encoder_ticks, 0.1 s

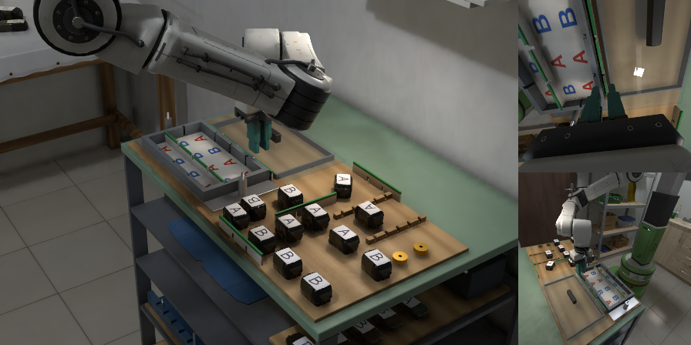R joints 16 61 -90 80 -119 85 -30, 757 259 79, 0 0 -100, 100 10 0, 16. Torso joints 493. Base. Camera 73 -993 871, 41 75 -52, 88 -47 1
2225,2737,1021,2956,694,3014,1708,16,493,0,0,2048

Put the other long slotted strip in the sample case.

2228,2735,1020,2923,694,2996,1677,16,493,0,0,2048
